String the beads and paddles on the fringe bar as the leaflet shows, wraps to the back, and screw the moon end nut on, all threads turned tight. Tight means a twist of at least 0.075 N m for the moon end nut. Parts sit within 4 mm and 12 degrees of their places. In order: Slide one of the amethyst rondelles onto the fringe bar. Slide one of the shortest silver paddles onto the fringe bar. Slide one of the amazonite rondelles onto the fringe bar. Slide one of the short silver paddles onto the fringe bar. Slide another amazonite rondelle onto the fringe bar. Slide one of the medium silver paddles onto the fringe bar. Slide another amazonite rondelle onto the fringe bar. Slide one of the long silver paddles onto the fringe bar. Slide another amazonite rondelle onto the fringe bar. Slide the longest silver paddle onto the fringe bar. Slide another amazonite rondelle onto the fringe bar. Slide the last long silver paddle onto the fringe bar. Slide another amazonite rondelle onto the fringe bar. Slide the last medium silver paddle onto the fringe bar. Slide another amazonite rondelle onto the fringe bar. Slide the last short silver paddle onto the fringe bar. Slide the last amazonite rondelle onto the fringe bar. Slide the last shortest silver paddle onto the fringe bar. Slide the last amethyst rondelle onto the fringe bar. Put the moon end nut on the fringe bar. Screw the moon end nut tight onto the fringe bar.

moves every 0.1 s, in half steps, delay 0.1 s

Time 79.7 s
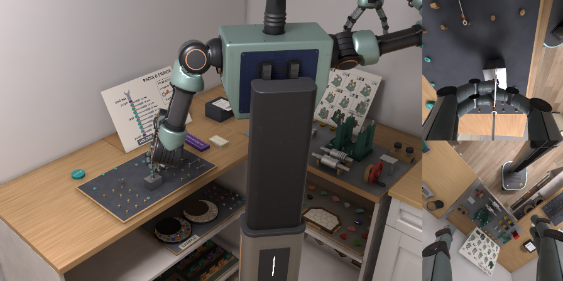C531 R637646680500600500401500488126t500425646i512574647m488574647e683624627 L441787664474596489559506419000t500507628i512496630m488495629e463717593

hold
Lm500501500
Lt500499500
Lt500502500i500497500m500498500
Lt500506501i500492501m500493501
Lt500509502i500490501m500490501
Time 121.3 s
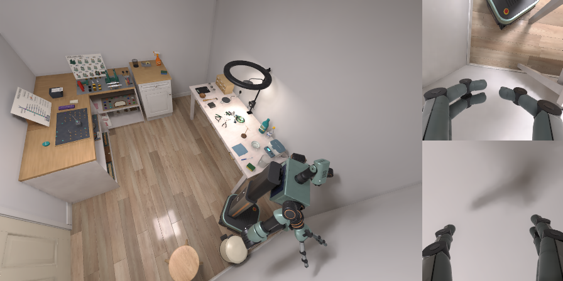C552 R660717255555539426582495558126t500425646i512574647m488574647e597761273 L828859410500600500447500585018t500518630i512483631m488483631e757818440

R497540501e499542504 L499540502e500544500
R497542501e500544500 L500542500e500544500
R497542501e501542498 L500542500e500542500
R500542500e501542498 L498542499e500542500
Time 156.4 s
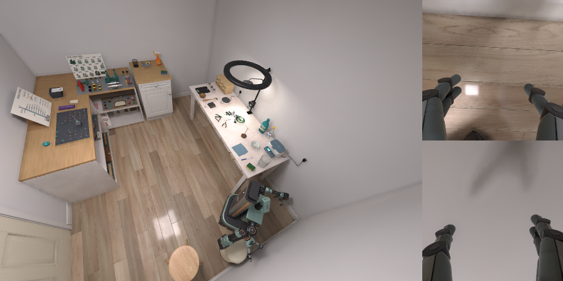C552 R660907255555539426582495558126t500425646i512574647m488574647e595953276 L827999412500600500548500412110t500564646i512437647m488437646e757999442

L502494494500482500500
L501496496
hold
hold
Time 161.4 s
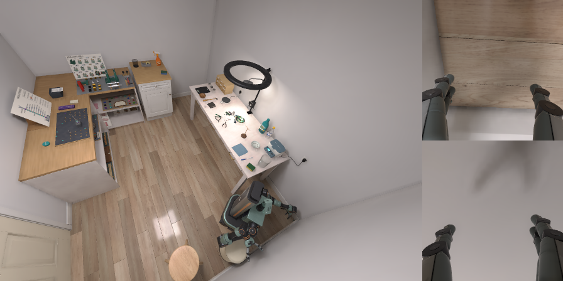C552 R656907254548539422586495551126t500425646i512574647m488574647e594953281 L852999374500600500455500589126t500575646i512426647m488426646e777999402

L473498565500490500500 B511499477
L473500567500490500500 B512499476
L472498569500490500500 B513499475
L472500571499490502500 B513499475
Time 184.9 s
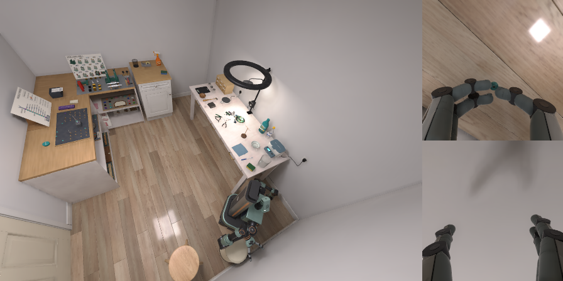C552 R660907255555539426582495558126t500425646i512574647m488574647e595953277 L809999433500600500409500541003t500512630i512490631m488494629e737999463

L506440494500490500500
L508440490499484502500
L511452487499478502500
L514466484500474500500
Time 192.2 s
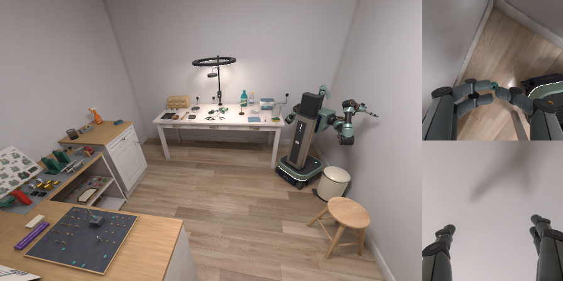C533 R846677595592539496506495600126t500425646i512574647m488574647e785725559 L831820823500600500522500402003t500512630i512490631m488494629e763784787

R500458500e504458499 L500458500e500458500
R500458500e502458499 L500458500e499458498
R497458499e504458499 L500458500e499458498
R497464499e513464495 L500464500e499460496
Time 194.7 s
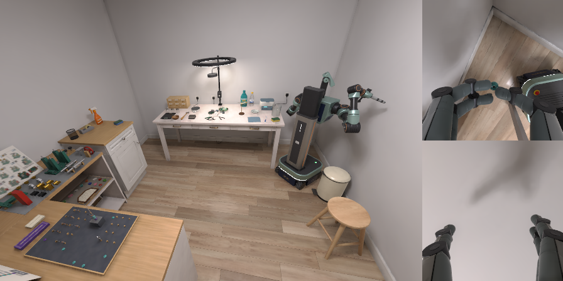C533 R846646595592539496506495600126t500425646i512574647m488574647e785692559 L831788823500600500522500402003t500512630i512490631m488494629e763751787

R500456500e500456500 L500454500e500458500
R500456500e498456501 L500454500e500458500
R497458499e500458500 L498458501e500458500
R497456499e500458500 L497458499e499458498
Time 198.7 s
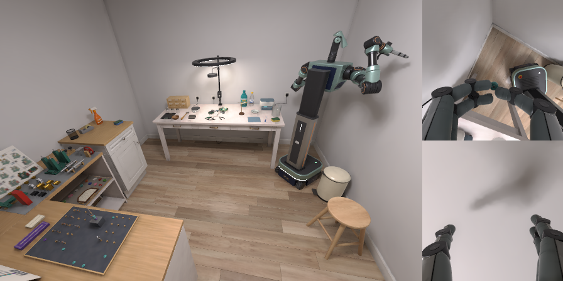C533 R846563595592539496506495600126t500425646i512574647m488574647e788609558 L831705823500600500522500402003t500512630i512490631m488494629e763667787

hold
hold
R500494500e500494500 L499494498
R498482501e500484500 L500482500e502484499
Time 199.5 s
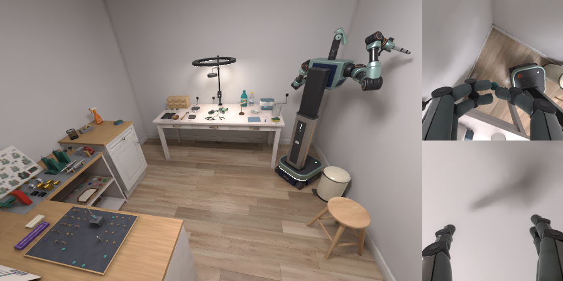C533 R846555595592539496506495600126t500425646i512574647m488574647e787602559 L831697823500600500522500402003t500512630i512490631m488494629e763661787

R497454499e494456502 L498454501e500456500
R498458501e502460499 L498458501e500458500
R500458500e504460499 L500458500e500458500
R500456500e500456500 L499454498e500456500
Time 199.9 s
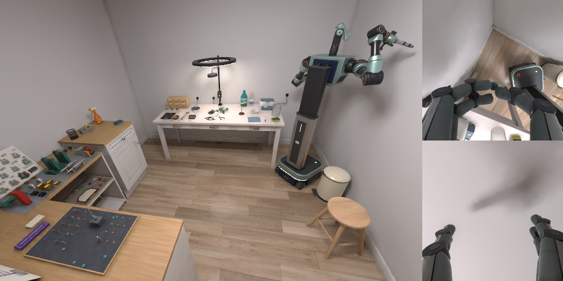C533 R845547595592539496506495600126t500425646i512574647m488574647e785593559 L831689823500600500522500402003t500512630i512490631m488494629e763652787

R499458498e502458499 L499456498e500458500
R497460499e506462498 L499460498e499460498
R497472499e521470492 L498472501e501464496
Re517486494
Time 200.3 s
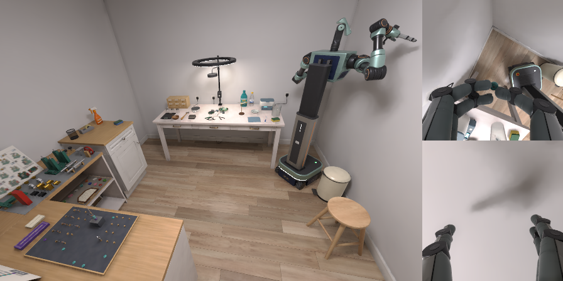C533 R846537595592539496506495600126t500425646i512574647m488574647e786584559 L831679823500600500522500402003t500512630i512490631m488494629e763643787

hold
hold
L500496500
hold
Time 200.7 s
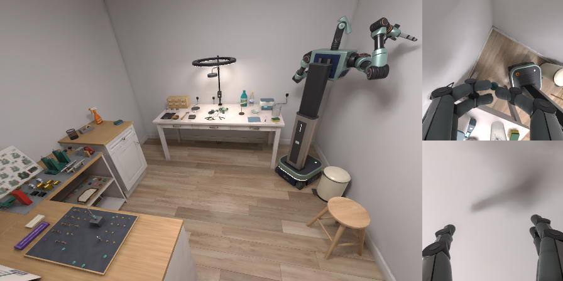C533 R846537595592539496506495600126t500425646i512574647m488574647e788583558 L831679823500600500522500402003t500512630i512490631m488494629e763641787

hold
B497500500
B492500500
B485500500
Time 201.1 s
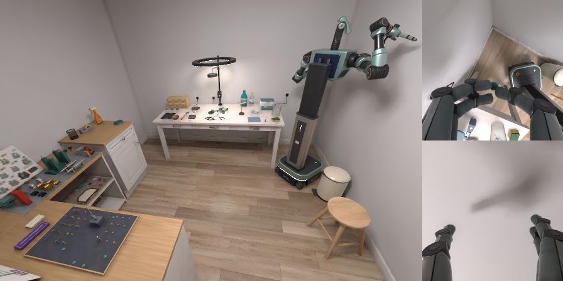C533 R846537595592539496506495600126t500425646i512574647m488574647e788583558 L831679823500600500522500402003t500512630i512490631m488494629e763641787

B479500500
R487496494 B473500500
B467500500
B462500500
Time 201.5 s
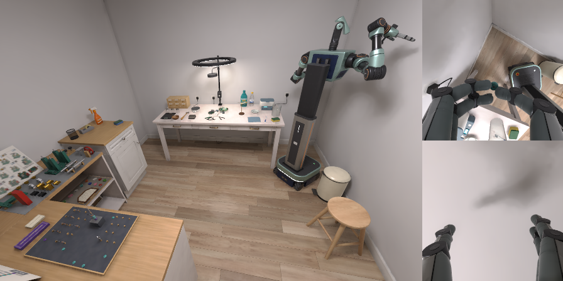C533 R837536590592539496506495600126t500425646i512574647m488574647e780583555 L822679818500600500522500402003t500512630i512490631m488494629e755641783

B457500500
B453500500
B448500500
B444500500
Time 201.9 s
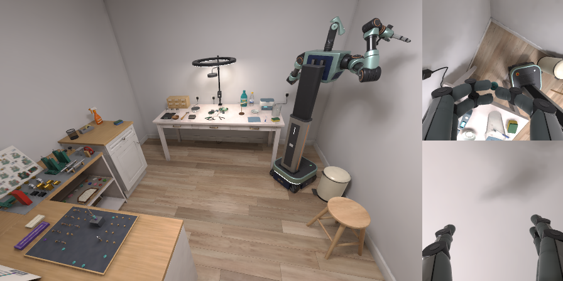C533 R823536583592539496506495600126t500425646i512574647m488574647e765582546 L808679811500600500522500402003t500512630i512490631m488494629e740641775

B440500500
B435500500
B433500500
B429500500
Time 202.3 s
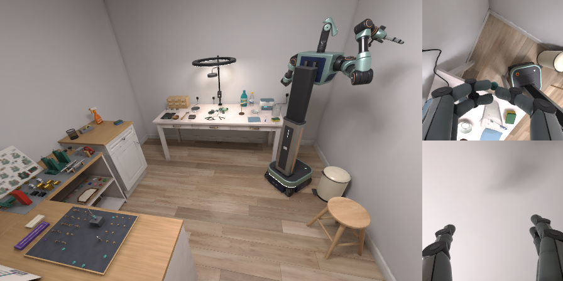C533 R798536570592539496506495600126t500425646i512574647m488574647e743582535 L783679798500600500522500402003t500512630i512490631m488494629e719641763

B428500500
B426500500
B425500500
B424500500
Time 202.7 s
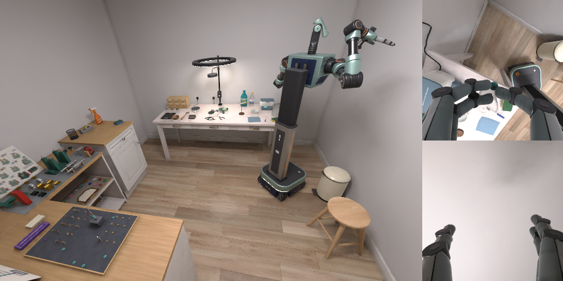C533 R771536555592539496506495600126t500425646i512574647m488574647e716582521 L756679783500600500522500402003t500512630i512490631m488494629e692641749

B424500500
B423500500
B424500500
B424500500
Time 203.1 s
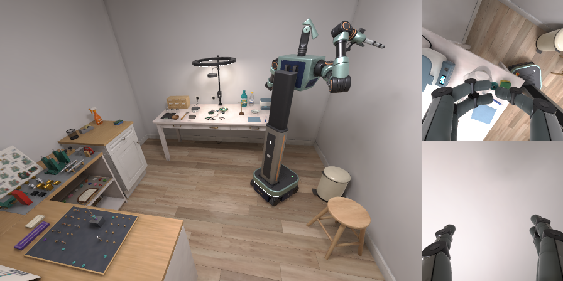C533 R742536540592539496506495600126t500425646i512574647m488574647e688582506 L728679768500600500522500402003t500512630i512490631m488494629e664641734

B424500500
B428500500
B429500500
B433500500
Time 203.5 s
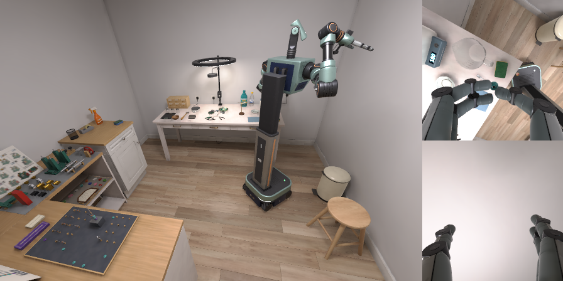C533 R718536527592539496506495600126t500425646i512574647m488574647e660582491 L703679755500600500522500402003t500512630i512490631m488494629e636641719

B436500500
B438500500
B443500500
B448500499
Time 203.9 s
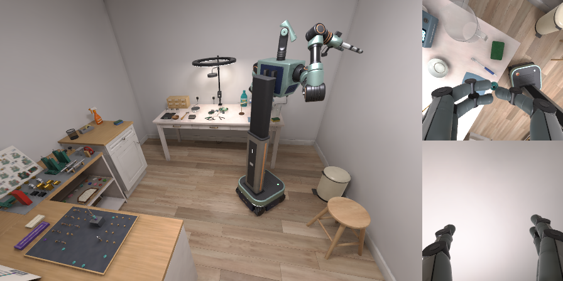C533 R691536513592539496506495600126t500425646i512574647m488574647e636582478 L676679741500600500522500402003t500512630i512490631m488494629e612641706

B451500499
B456500500
B462500501
B467500500
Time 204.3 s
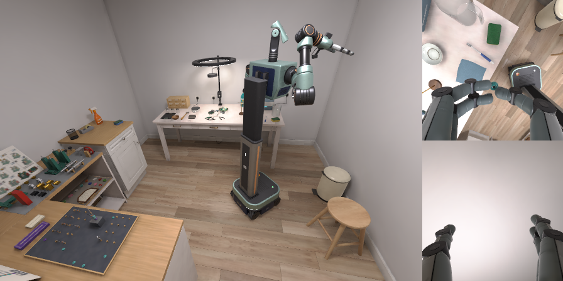C533 R675536504592539496506495600126t500425646i512574647m488574647e618582468 L661678732500600500521500402003t500512630i512490631m488494629e594641697

B473500500
B478500500
B484500500
B490500500
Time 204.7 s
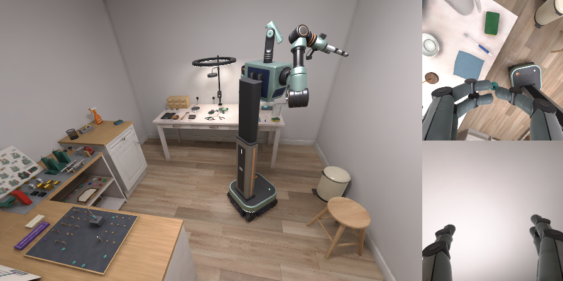C533 R664536498592539496506495600126t500425646i512574647m488574647e607582463 L649678726500600500522500402003t500512630i512490631m488494629e583641691

hold
B499499498
B499497494
B497495490
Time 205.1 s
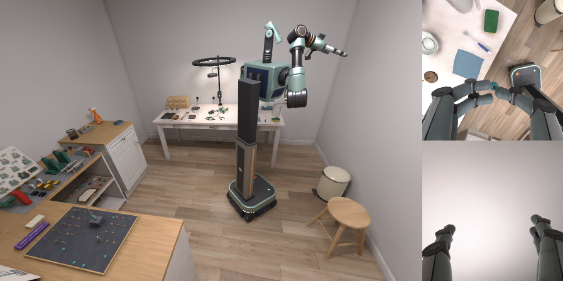C533 R662536497592539496507495600126t500425646i512574647m488574647e605582461 L649679725500600500521500402003t500512630i512490631m488494629e581641690

R498500494 B495494486
B494492482
B492490478
B491488474
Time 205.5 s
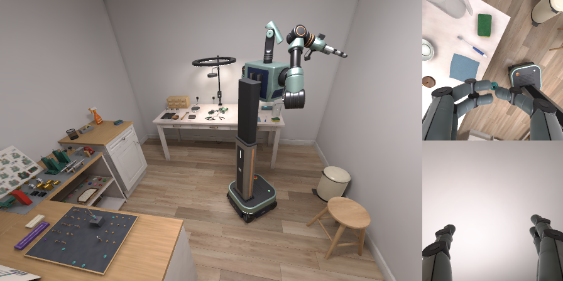C533 R658536491592539492511495599126t500425646i512574647m488574647e600582458 L655679719500600500517500401003t500512630i512490631m488494629e585641687

B490487470
B489485466
B488483463
B486481459
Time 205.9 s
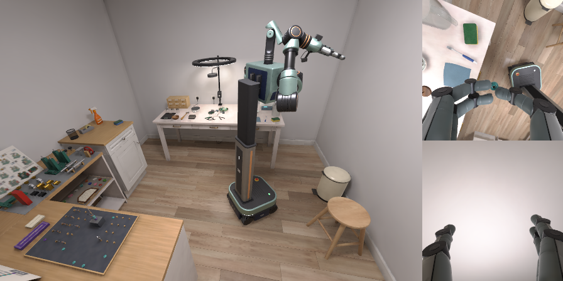C533 R649536478590539483520495598126t500425646i512574647m488574647e588582450 L666679706500600500508500400003t500512630i512490631m488494629e593641680

B484480455
B483479451
B482477449
B481475443
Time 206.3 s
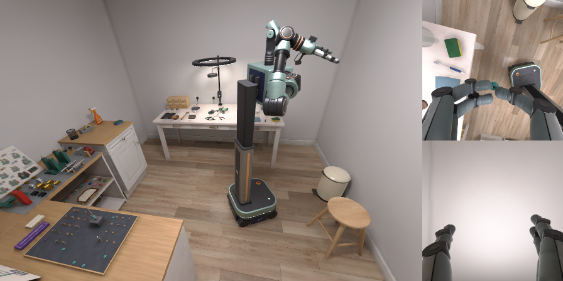C533 R632536460587539471533495594126t500425646i512574647m488574647e570582442 L680679684500600500494500400003t500512630i512490631m488494629e603641669

B480474441
B479474439
B477471435
B476470431
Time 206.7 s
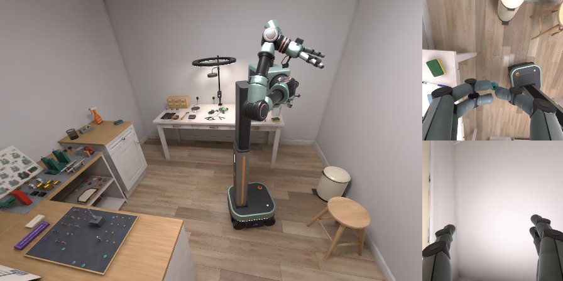C533 R612536443582539459547495588126t500425646i512574647m488574647e544582434 L692679657500600500480500402003t500512630i512490631m488494629e615641652

B475470430
B474469428
B473466424
B473466423
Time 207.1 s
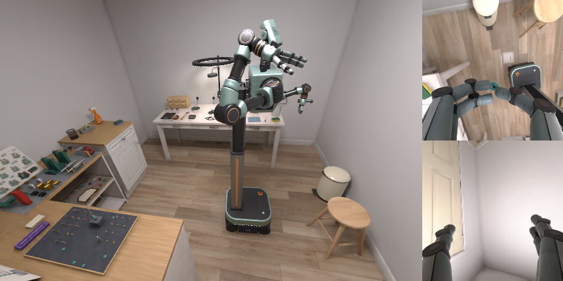C533 R575536424570539441566495575126t500425646i512574647m488574647e510582430 L702679613500600500457500409003t500512630i512490631m488494629e625641629

B471465419
B471465418
B470464417
B470464416
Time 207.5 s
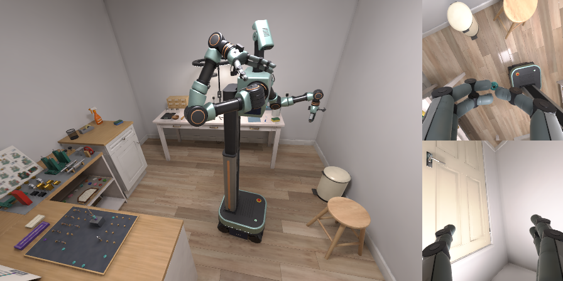C533 R539536414557539428580495560126t500425646i512574647m488574647e473582435 L703679573500600500440500420003t500512630i512490631m488494629e631641601

B469463414
B468462412
B467461409
B467461408
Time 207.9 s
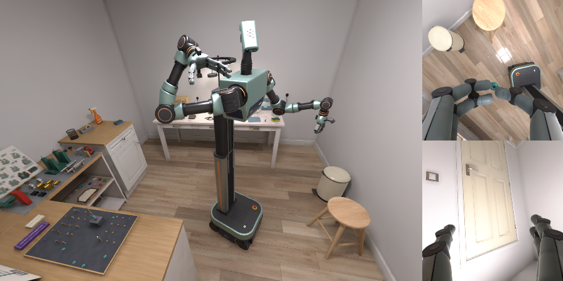C533 R495536412537539416592495539126t500425646i512574647m488574647e436582448 L693679527500600500422500437003t500512630i512490631m488494629e630641571

B468462409
B468462410
B467461410
B466460407
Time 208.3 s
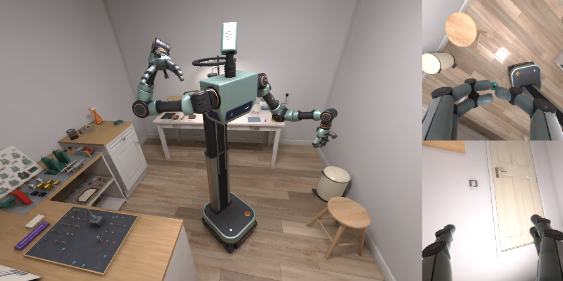C533 R442537425511539409599495510126t500425646i512574647m488574647e402582473 L665679476500600500407500463003t500512630i512490631m488494629e621641541

B467461409
B467461408
B468461409
B468461409
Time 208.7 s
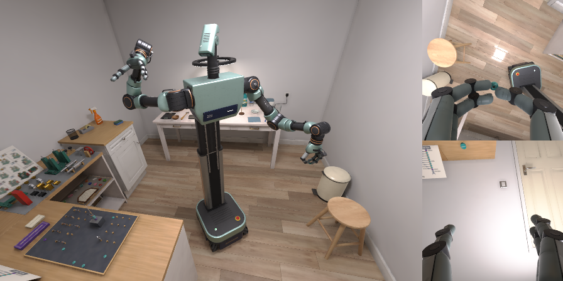C533 R401536449486539409598495483126t500425646i512574647m488574647e374582506 L629679439500600500401500489003t500512630i512490631m488494629e604641513

B468462412
Li500505497 B468463414
B468463412
B470464415
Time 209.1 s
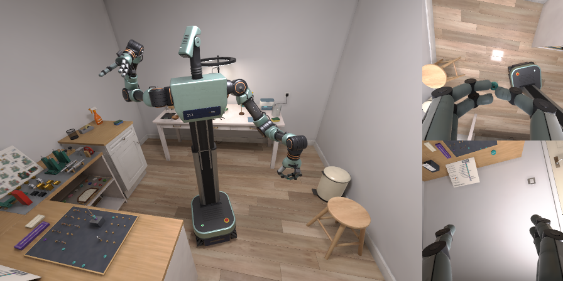C533 R368537482463539416591495458126t500425646i512574647m488574647e357582544 L586679413500600500401500515003t500512630i512490631m488494629e580641492

B471464416
B471465419
B472465420
B472466421
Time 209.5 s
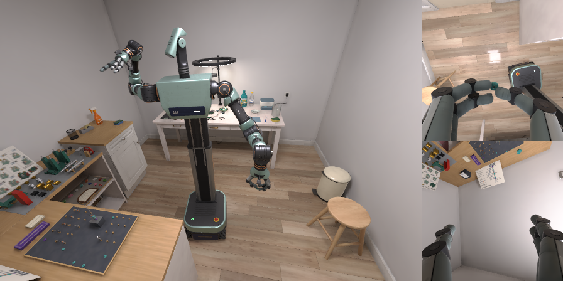C533 R346536519444539427578495437126t500425646i512574647m488574647e350582583 L541679400500600500408500539003t500512630i512490631m488494629e554641478

B474467425
B473468425
B475469428
B476471432
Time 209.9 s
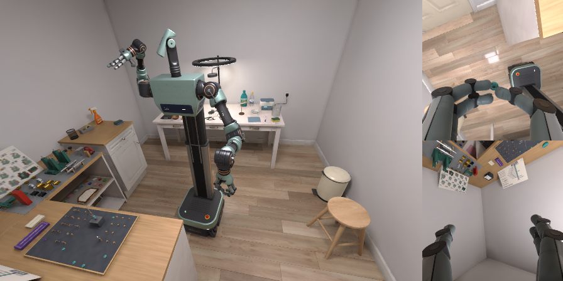C533 R334537557429539441562495422126t500425646i512574647m488574647e352582620 L498679398500600500418500558003t500512630i512490631m488494629e527641471

B477471433
B478472437
B479474441
B480475443
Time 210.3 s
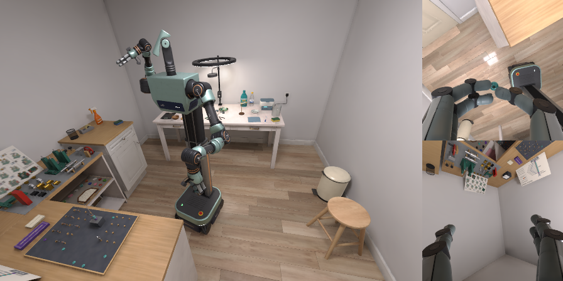C533 R331536588421539454548495413126t500425646i512574647m488574647e361582649 L466678403500600500429500571003t500512630i512490631m488494629e504641470

B482477447
B483478451
B484479453
B486481457
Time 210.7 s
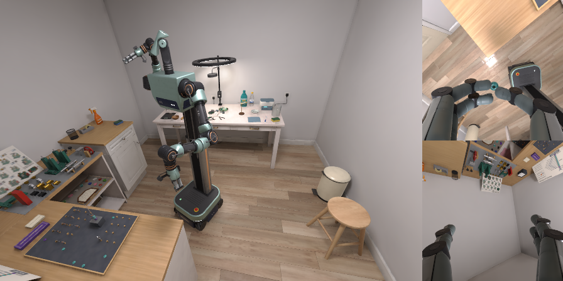C533 R334536619414539468532495405126t500425646i512574647m488574647e372582672 L434679414500600500443500582003t500512630i512490631m488494629e485641472

B487483462
B488484465
B489486469
B491488472
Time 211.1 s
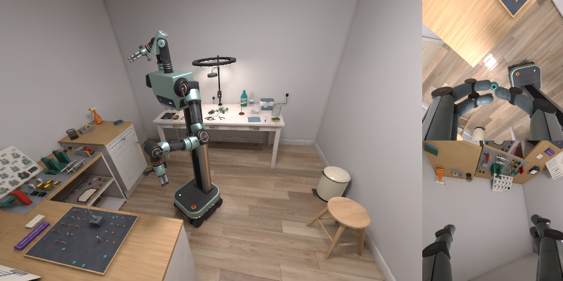C533 R338536638411539478522495402126t500425646i512574647m488574647e382582688 L415679423500600500452500588003t500512630i512490631m488494629e472641476

B492490477
L502500499 B494491481
B495493485
B497495489
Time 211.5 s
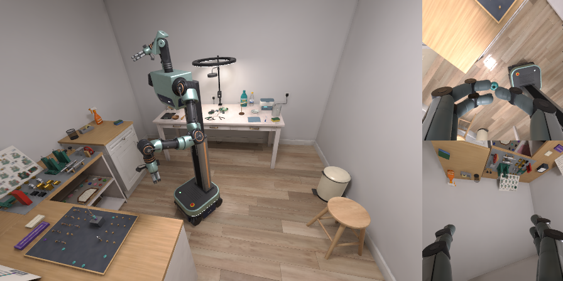C533 R341536650409539484515495401126t500425646i512574647m488574647e390582697 L405679430500600500458500591003t500512630i512490631m488494629e463641479

B498497493
hold
hold
hold
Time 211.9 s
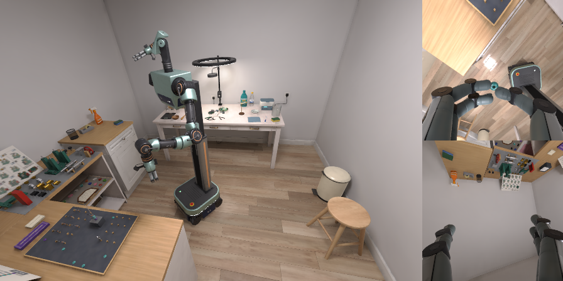C533 R342536652409539486513495401126t500425646i512574647m488574647e392582699 L402679432500600500460500591003t500512630i512490631m488494629e461641480

B502500500
B507498500
B514496499
B523494499
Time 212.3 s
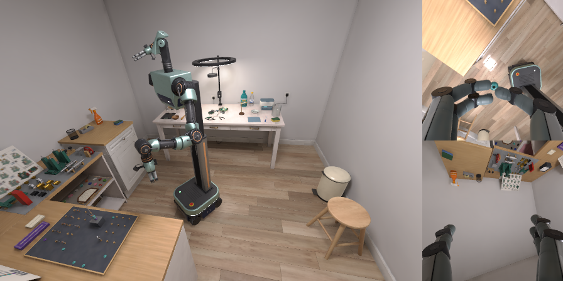C533 R342536652409539486513495401126t500425646i512574647m488574647e391582699 L401678431500600500460500591003t500512630i512490631m488494629e460641480

B531492499
B539490499
B545488498
B551487498
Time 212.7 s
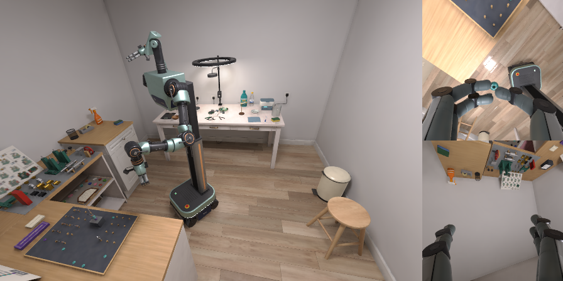C533 R331536647409539486513495401126t500425646i512574647m488574647e380582694 L390678426500600500460500592003t500512630i512490631m488494629e448641474

B556486498
B560485498
B564484498
B569482498
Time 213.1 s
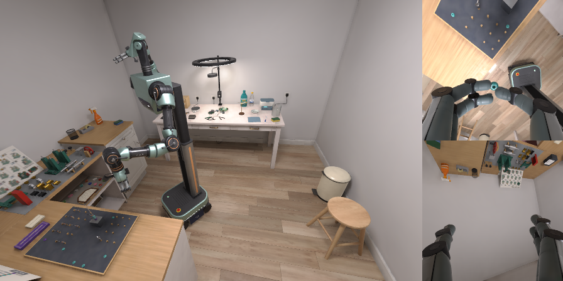C533 R307536636409539486512495401126t500425646i512574647m488574647e360582684 L364679415500600500460500592003t500512630i512490631m488494629e427641464

B570482497
B572481497
B571482497
B572482498
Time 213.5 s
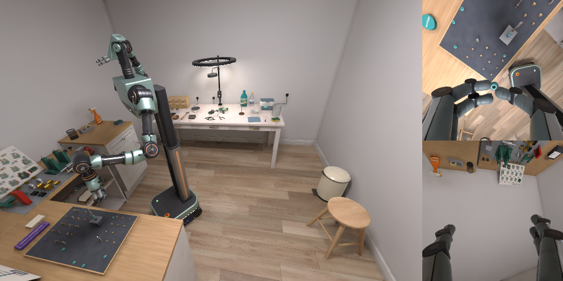C533 R282536625409539487512495401126t500425646i512574647m488574647e333582672 L338679404500600500461500592003t500512630i512490631m488494629e398641452

B569483498
B566483498
B564483497
B560484498
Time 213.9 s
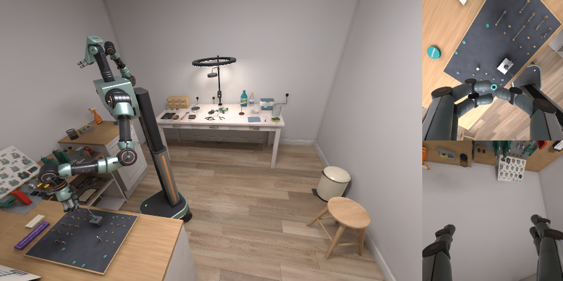C533 R252536612409539488511495401126t500425646i512574647m488574647e306582660 L306679390500600500462500592003t500512630i512490631m488494629e370641439

B555486498
B549488498
B544489498
B536491499
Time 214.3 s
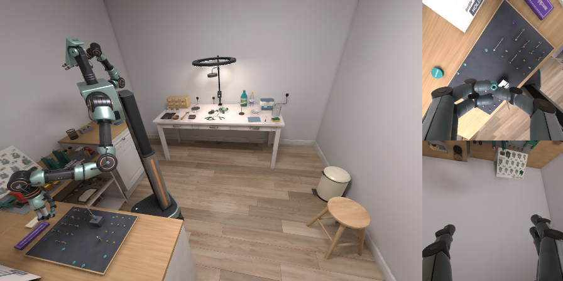C533 R232537605409539488510495401126t500425646i512574647m488574647e284582650 L286679382500600500462500593003t500512630i512490631m488494629e347641429

B529493499
B521494499
B513496500
hold
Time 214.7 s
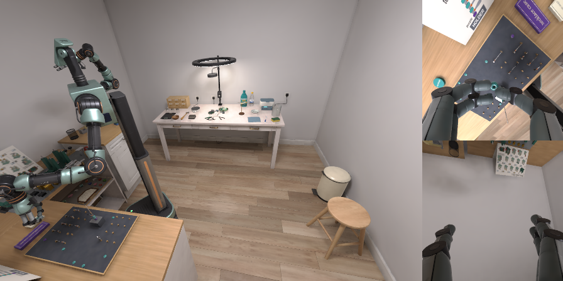C533 R221536599409539489510495401126t500425646i512574647m488574647e273583645 L273679377500600500463500593003t500512630i512490631m488494629e335641424

hold
hold
hold
hold
